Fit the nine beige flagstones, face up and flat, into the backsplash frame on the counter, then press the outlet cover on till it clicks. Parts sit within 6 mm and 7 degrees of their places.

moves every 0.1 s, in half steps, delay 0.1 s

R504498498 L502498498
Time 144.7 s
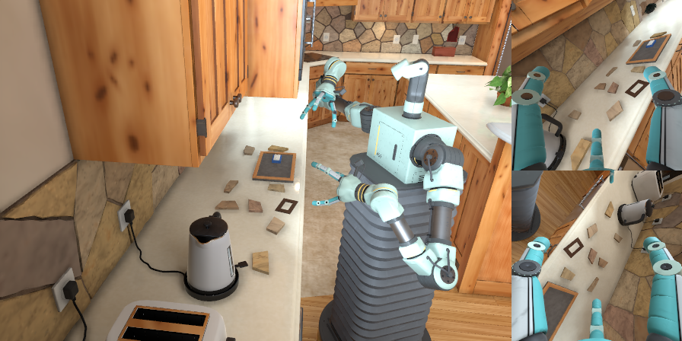C525 R564622641463574444410458504142t500418647i571541647m429541647e588623728 L557652551436513575576501565142t500582647i571459647m429459647e636695480

R504502498 L502502498
R502512500e498514500 L502512498e498514500
R502526500e498530498 L504526500e498530500
R502542500e498546498 L504542500e498546500
R504554500e510552505 L502554500e502554502
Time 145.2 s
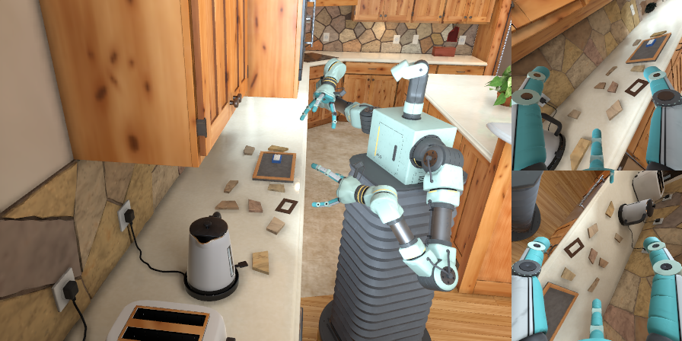C525 R564626641463574444409458504142t500418647i571541647m429541647e589627728 L557656551436513575576501565142t500582647i571459647m429459647e636699481

R504560500e518552507 L502560498e506556502
R504556500e510554505 L502556498e504556502
R504550498e500552500 L504550498e500552500
R502548498e496552498 L502546498e498550500
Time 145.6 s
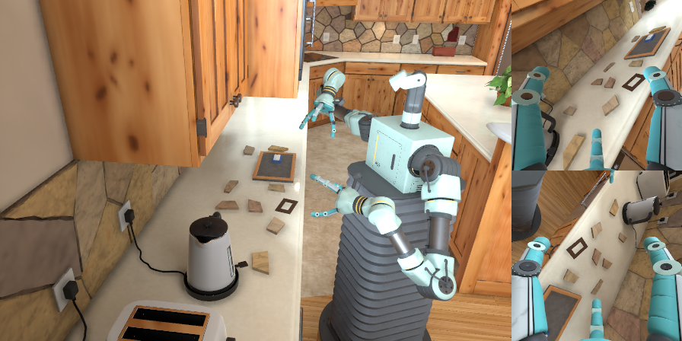C525 R564636641463574444409458504142t500418647i571541647m429541647e591636729 L557666551436513575576501565142t500582647i571459647m429459647e637709481

R502548498e500550500 L502548500e498550500
R502548500e498552500 L502548500e498550500
R504546500e496552498 L504546500e498550500
R504544500e492552498 L504544498e496548500
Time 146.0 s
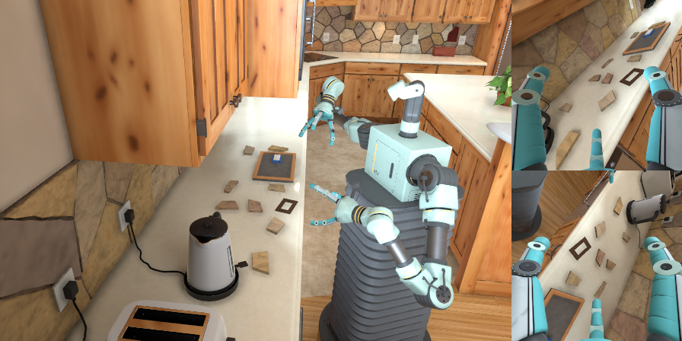C525 R564645641463574444409458504142t500418647i571541647m429541647e591645729 L557675552436513575576501565142t500582647i571459647m429459647e637718481

R504546500e498550500 L502546498e498550500
R502548500e498550500 L502548498e498550500
R502548500e496552498 L502548500e498550500
R502540498e484552493 L502540500e492546498
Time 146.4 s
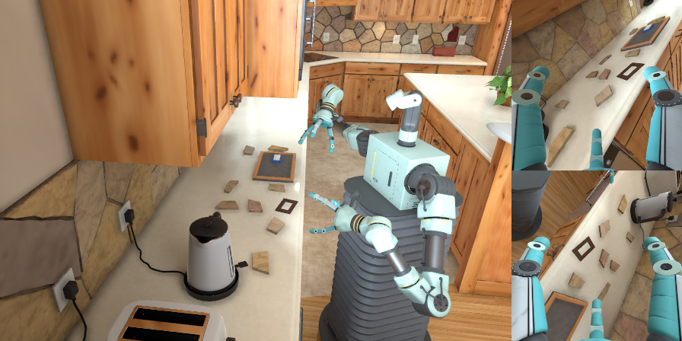C525 R564655641463574444409458504142t500418647i571541647m429541647e591654729 L557685551436513575576501565142t500582647i571459647m429459647e637727481

R504528498e475546488 L502528498e486538495
L502512498
hold
hold
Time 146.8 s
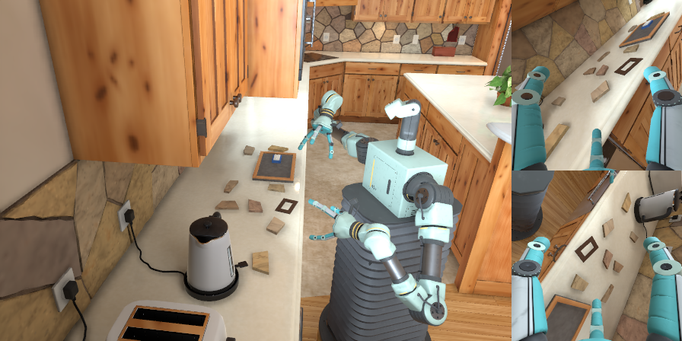C525 R564659641463574444409458504142t500418647i571541647m429541647e587660727 L557689551436513575576501565142t500582647i571459647m429459647e635732480

hold
hold
R502500500
R500508500500500496500t500505500i496498500m504498500 L502498496498502498500
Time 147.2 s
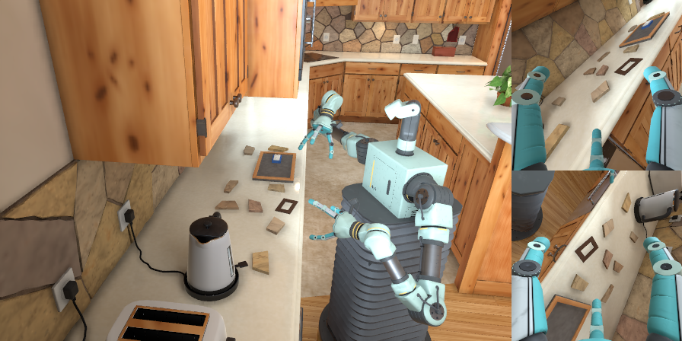C525 R564659641463574444410458504142t500418647i571541647m429541647e588660727 L557689551436513575576501565142t500582647i571459647m429459647e635732480

R494538498501496482500t500512500i490494500m510494500 L505488488490512491500
R488570495502494468500i490494500m510494500 L507478476479518483500
R480582495502502462500t500509499i491495499m509495499 L510474463462512470500
R472576494502514464500t500506500i491495500m509495500 L515474453448502461500e423350413
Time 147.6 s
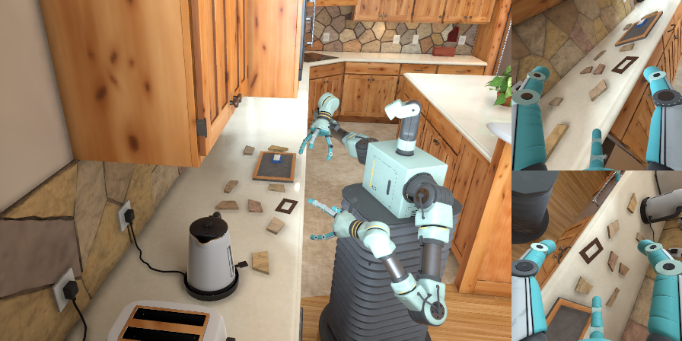C525 R562669640476579444404472502122t500430647i560534647m440534647e592661729 L558686548443527578581501559142t500582647i571459647m429459647e629720471

R468568492504526468500t500506500i490495500m510495500 L519476445438492458500e420332425
R465560490506536472500t500506500i490494500m510494500 L521478441432484460500e425326442
R461554490508544474500t500506500i490494500m510494500 L524482437428480464500e434322456
R455550487510554475500t500507500i496498500m504498500 L526484433426480464500e439326474
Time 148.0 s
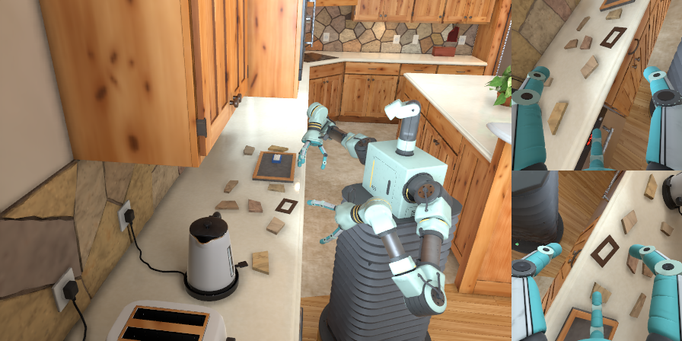C525 R557679639481584449402488517102t500437647i550529647m450529647e585666726 L561685539449563559578504562142t500582647i571459647m429459647e616690459

R441552485509572477500t500508500i496498500m504498500 L531486424424484459500
R425554480509592477500t500509500i497498500m503498500 L533488412425488453500
R413550477505604480500t500499500i496497500m504497500 L540490402433490454500
R407542475501610484500t500509499i482489497m518489497 L544492398448492463500
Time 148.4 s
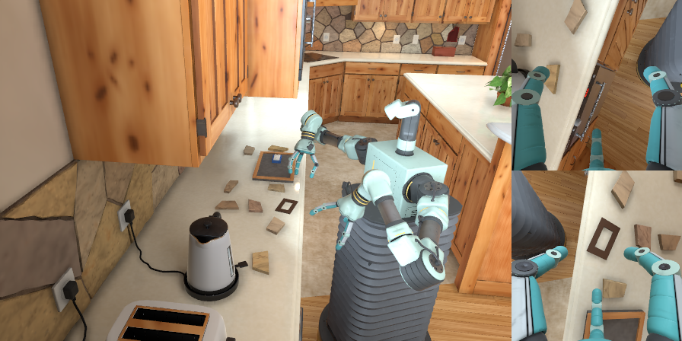C525 R545689637475590464419501559088t500447647i545526647m455526647e569671716 L566684525466592519575515565142t500582647i571459647m429459647e610662458

R405528474497612486500t500502500i499500500m501500500 L548494397467496476500
R405514474493612484500t500504500i503502500m497502500 L550496395
R405504474487610483500e438474434 L550498403490500493500
R403500474483608485500e449464445 L545498416488498493500
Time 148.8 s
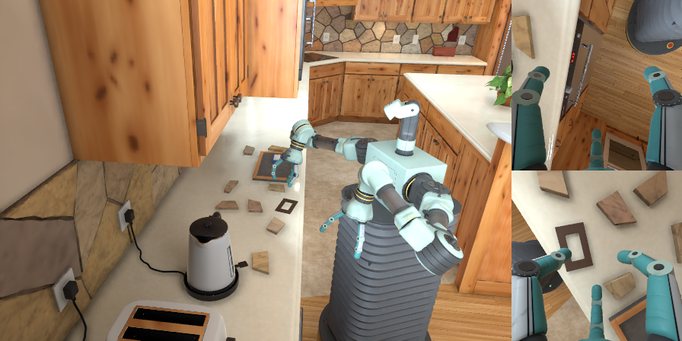C525 R528694633467593482474509596081t500450647i541524647m459524647e556671703 L574683506479598500575517564142t500582647i571459647m429459647e625655452

R401498478479608489500e457462449 L534500440486498491500
R401500482473608490500e463472452 L522498461486498491500
R401500482466606494500e469482456 L511498483490500493500
R401500482462606496500e472494458
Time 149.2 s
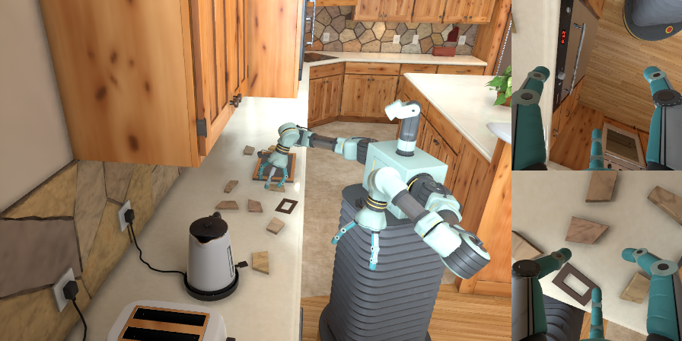C525 R508695629466594492546524586084t500450647i543525646m457525646e549665695 L580684494484598492576518563142t500582647i571459647m429459647e632653450

R403504480458604496500e473500456 L504498500
R405506480458604496500e475502456
R413508481460596496500e475502454
R421508483466588496500e475498452
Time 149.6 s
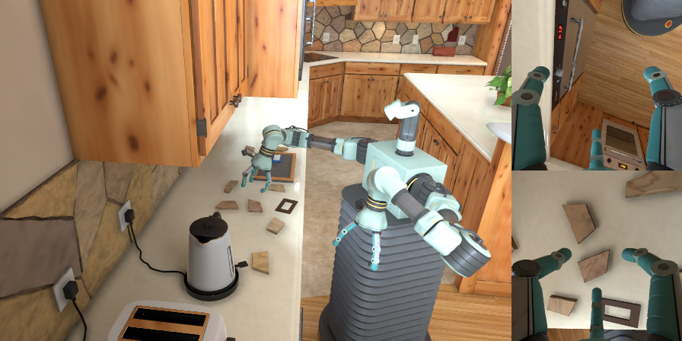C525 R490696625464593492586536535084t500450647i543525646m457525646e545665687 L580683494484598491576518563142t500582647i571459647m429459647e632652451

R433510486474574496500e477494455
R447510489482560497500e480492459
R462510492488544497500e486494469
R476510495492528500500e489496477
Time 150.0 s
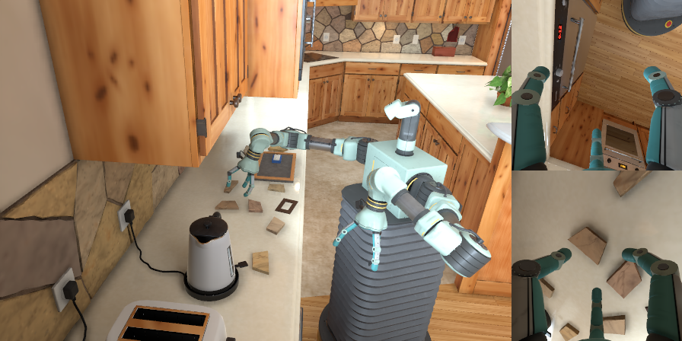C525 R480698623464593494593536494084t500450647i543525646m457525646e542663681 L580684494484598491576518563142t500582647i571459647m429459647e632652450

R490508499496516500500
hold
hold
R502498500
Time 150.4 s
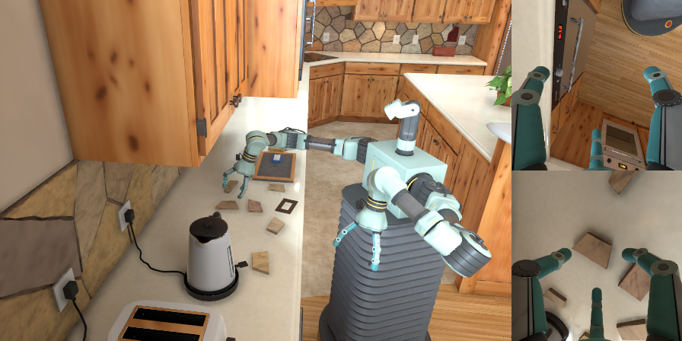C525 R478700623464593495593535487084t500450647i543525646m457525646e541663680 L580684494484598491576518563142t500582647i571459647m429459647e632652450

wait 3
R504496502 L502496502
R504494502
hold
L504496502
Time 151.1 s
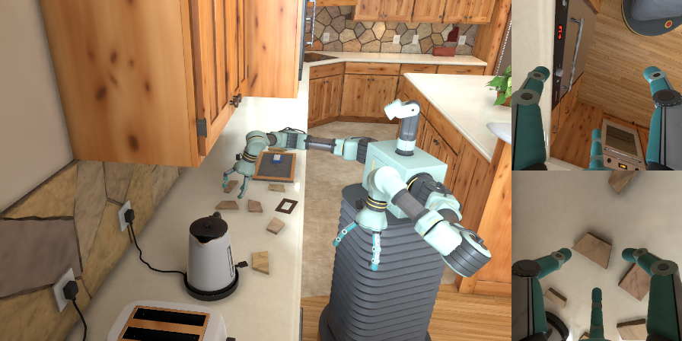C525 R478699623464593495593535487084t500450647i543525646m457525646e541663680 L580683494484598491576518563142t500582647i571459647m429459647e632652450

hold
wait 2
B502502501
B508508503
B518517507
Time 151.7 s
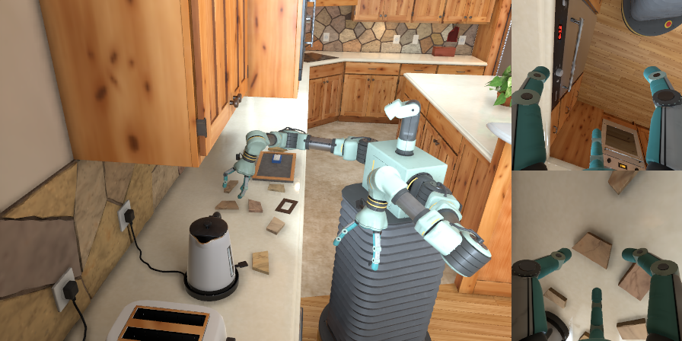C525 R478699622464593495593536487084t500450647i543525646m457525646e540663678 L581683494484598491576518563142t500582647i571459647m429459647e631652449

B528527511
B536535515
L497504488 B542541517
B544543518
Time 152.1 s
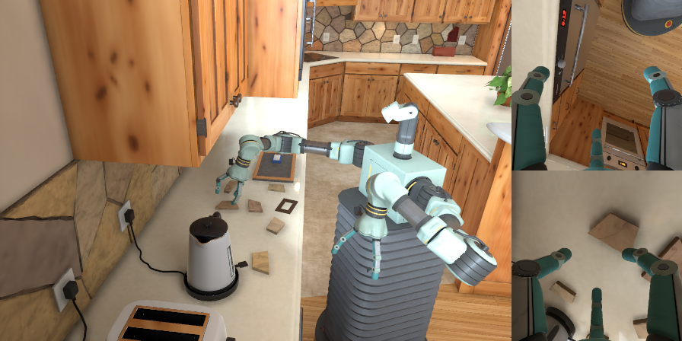C525 R466700596464593493593535491084t500450647i543525646m457525646e526663655 L573684473485598490573518566142t500582647i571459647m429459647e627652431

B544543518
B541541517
B536536515
B529528512
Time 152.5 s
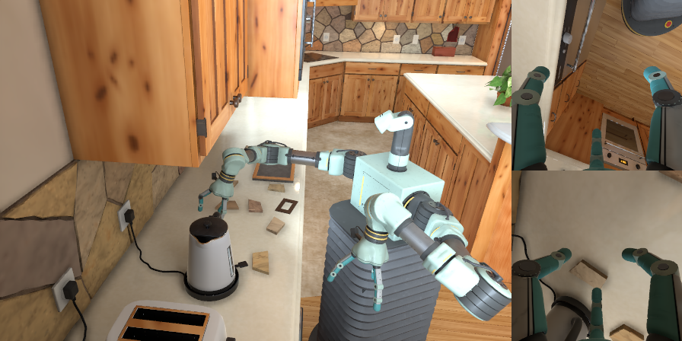C525 R454699569464593492593535495084t500450647i543525646m457525646e511663629 L567684450485598490570517569142t500582647i571459647m429459647e622652409

B520519508
L503494510498500500500 B510510504
hold
hold
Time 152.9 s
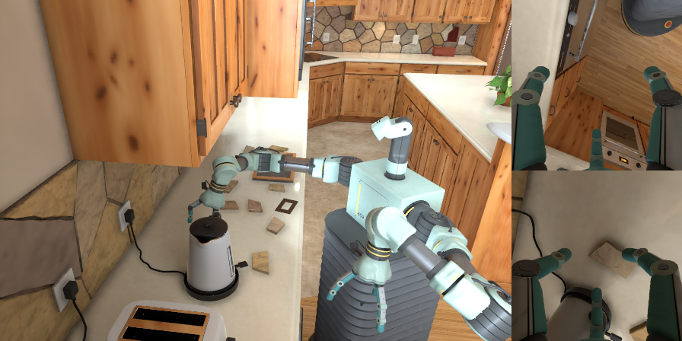C525 R450699556464593491593535497084t500450647i543525646m457525646e506663621 L565683440486598489568518571142t500582647i571459647m429459647e621652402

hold
hold
hold
hold
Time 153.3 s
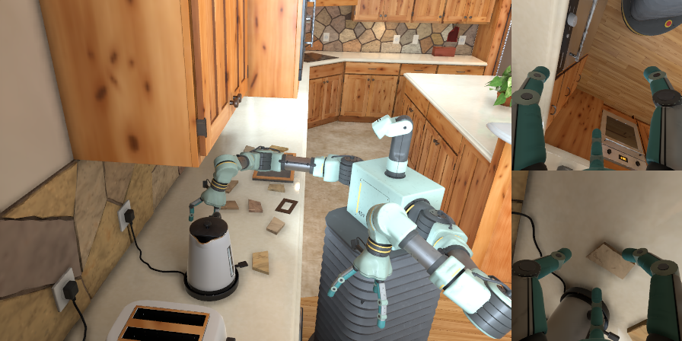C525 R450699557464593491593536497084t500450647i543525646m457525646e506663620 L566683441486598489568518571142t500582647i571459647m429459647e621652403

hold
hold
hold
hold
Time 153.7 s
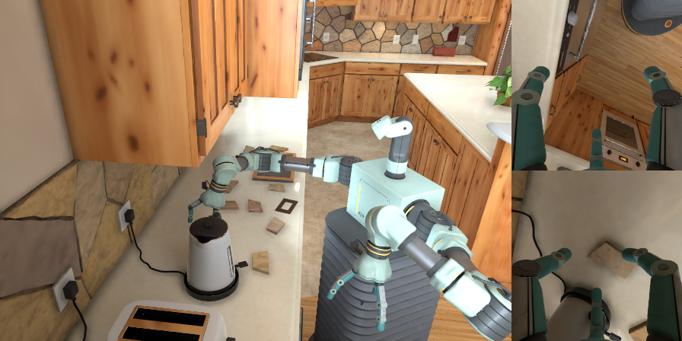C525 R450699557464593491593535497084t500450647i543525646m457525646e506663620 L566683440486598489568518571142t500582647i571459647m429459647e621652402

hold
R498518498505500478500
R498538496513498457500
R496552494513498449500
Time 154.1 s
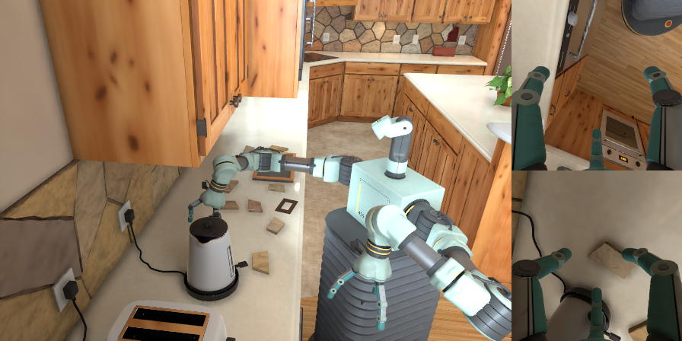C525 R450702557475597494597525498084t500450647i543525646m457525646e505662616 L566683441486598489568518571142t500582647i571459647m429459647e621652402

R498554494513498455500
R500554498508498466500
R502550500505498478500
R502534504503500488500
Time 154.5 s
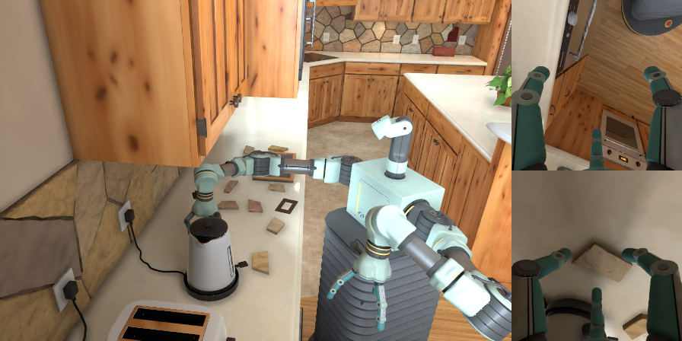C525 R450711556497600499600503500084t500450647i543525646m457525646e503662604 L565683440486598489568518571142t500582647i571459647m429459647e621652402

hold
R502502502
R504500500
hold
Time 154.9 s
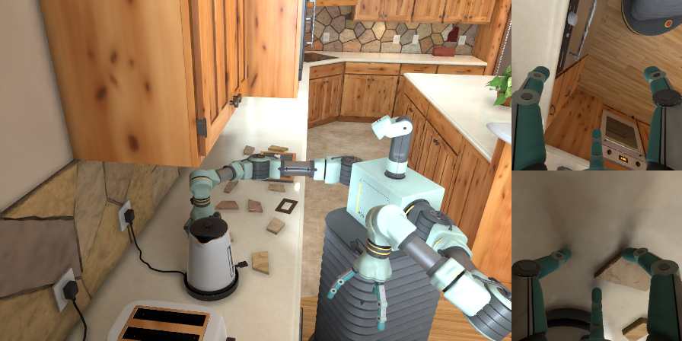C525 R450715556501600500600499500085t500450647i544525646m457525646e503663602 L566683440486598489568518571142t500582647i571459647m429459647e621652402

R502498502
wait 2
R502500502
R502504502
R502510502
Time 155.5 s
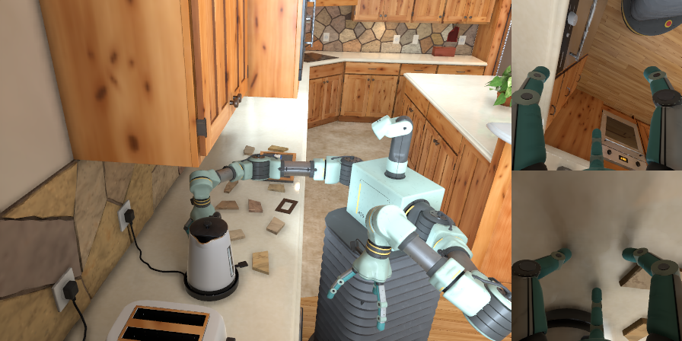C525 R450715556501600500600499500085t500450647i544525646m457525646e503663602 L566683440486598489568518571142t500582647i571459647m429459647e621652402

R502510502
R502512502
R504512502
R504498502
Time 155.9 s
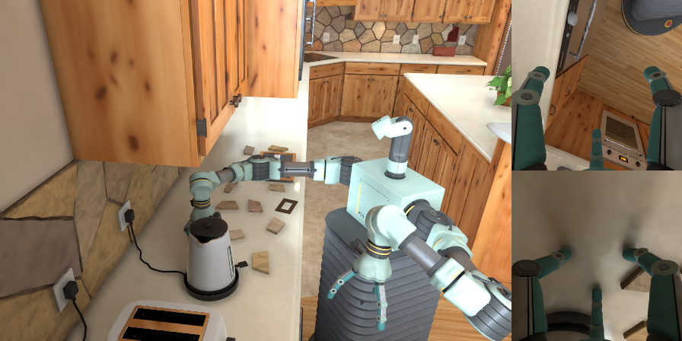C525 R450716556500600500600500500085t500450647i544525646m457525646e503664602 L566683440486598489568518571142t500582647i571459647m429459647e621652402

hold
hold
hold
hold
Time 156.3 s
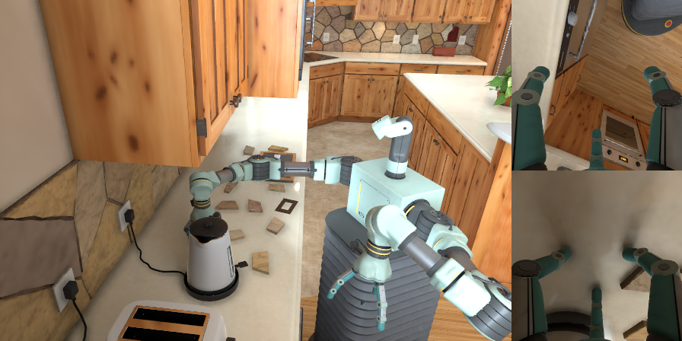C525 R450716556501600500600499500085t500450647i544525646m457525646e503664602 L565683440486598489568518571142t500582647i571459647m429459647e621652402

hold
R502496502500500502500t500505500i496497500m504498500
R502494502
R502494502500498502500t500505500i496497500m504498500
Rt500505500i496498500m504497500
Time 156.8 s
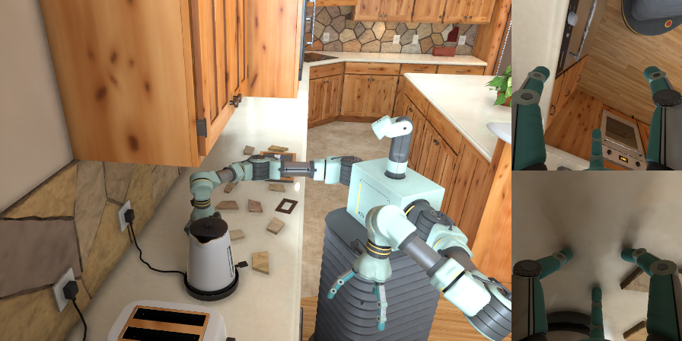C525 R450716556500600500600500500076t500454647i540523646m460523646e503664603 L566683440486598489568518571142t500582647i571459647m429459647e621652402

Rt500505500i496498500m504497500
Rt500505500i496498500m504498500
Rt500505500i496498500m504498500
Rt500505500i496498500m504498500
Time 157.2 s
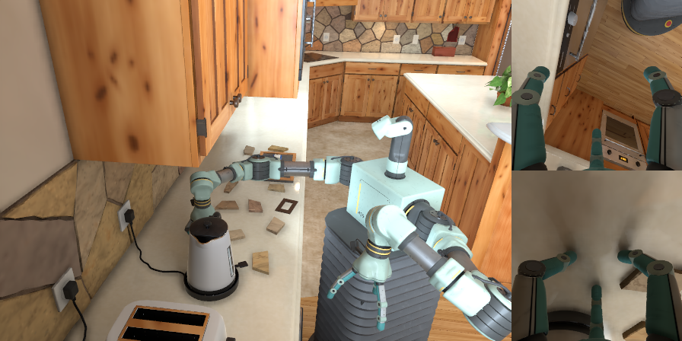C525 R450716556500600500600500501066t500460647i536521647m464521646e503664603 L566683440486598489568518571142t500582647i571459647m429459647e621652402

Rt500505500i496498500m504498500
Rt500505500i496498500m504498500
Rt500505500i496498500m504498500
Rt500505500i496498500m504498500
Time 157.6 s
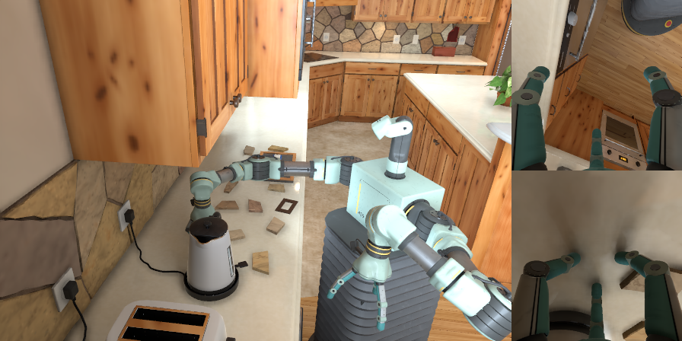C525 R450716556500600500600500501055t500466647i532518647m468518646e503663603 L566683440486598489568518571142t500582647i571459647m429459647e621652402

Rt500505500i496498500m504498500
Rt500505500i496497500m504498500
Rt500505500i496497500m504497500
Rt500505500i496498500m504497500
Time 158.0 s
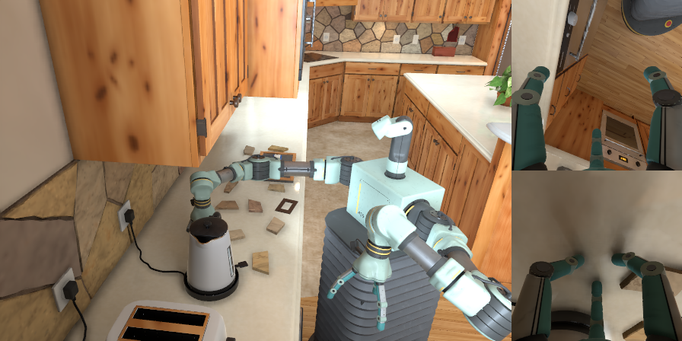C525 R450716556500600500600500501044t500473647i527516647m473516646e503663603 L566683440486598489568518571142t500582647i571459647m429459647e621652402

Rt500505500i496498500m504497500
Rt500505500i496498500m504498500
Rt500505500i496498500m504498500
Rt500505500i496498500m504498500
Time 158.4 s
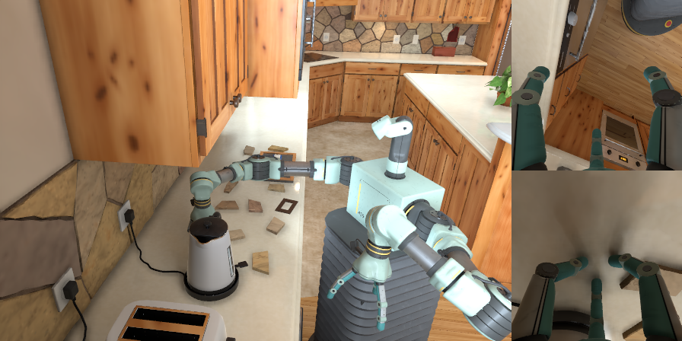C525 R450716556500600500600500501035t500478647i523514647m477513646e503663603 L566683440486598489568518571142t500582647i571459647m429459647e621652402

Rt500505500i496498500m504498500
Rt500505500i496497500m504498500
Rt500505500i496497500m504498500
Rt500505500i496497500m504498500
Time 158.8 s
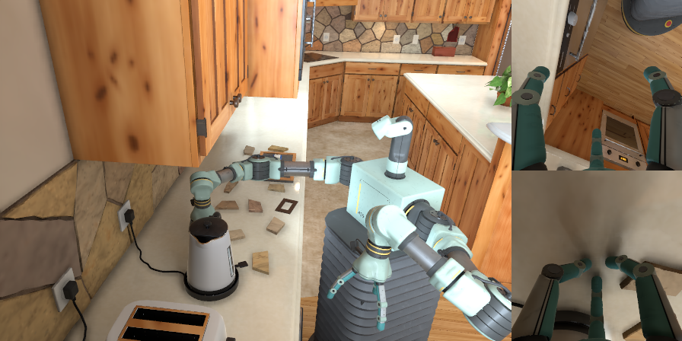C525 R450716556500600500600500501024t500484647i519511647m481511646e503663603 L566683440486598489568518571142t500582647i571459647m429459647e621652402

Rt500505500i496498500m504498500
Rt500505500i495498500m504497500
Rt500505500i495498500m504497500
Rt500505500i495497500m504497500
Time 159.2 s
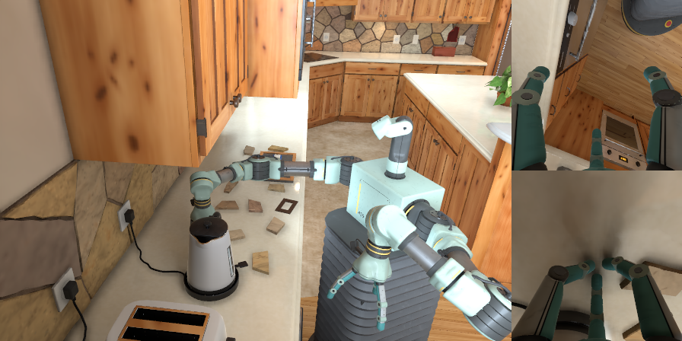C525 R450716556500600500600500501013t500490647i514508647m485508647e503663603 L566683440486598489568518571142t500582647i571459647m429459647e621652402

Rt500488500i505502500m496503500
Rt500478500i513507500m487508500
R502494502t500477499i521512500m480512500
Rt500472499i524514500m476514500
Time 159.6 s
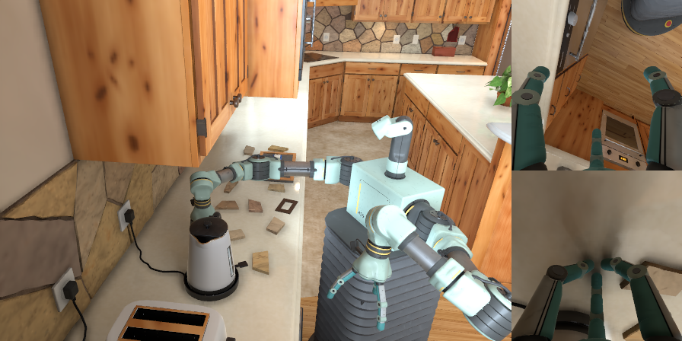C525 R450716556500600500600500501036t500474647i522513647m477513647e503663603 L566683440486598489568518571142t500582647i571459647m429459647e621652402

R504486502t500476500i521513500m479512500
R504472502
R502458502
R502448502
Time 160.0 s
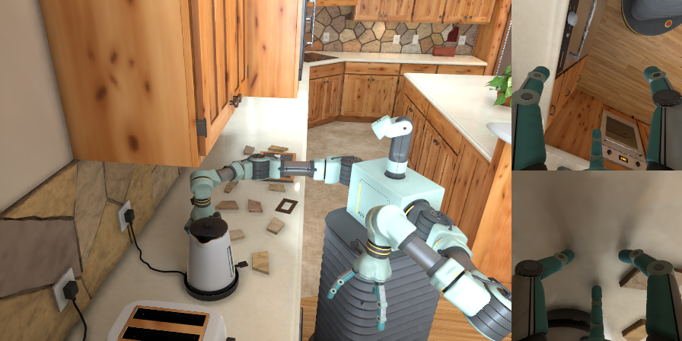C525 R450712556499600500600501501082t500451647i542525647m457525647e503661603 L566683440486598489568518571142t500582647i571459647m429459647e621652402

R504444500
R504442500i501500500
R504452500
R502470502
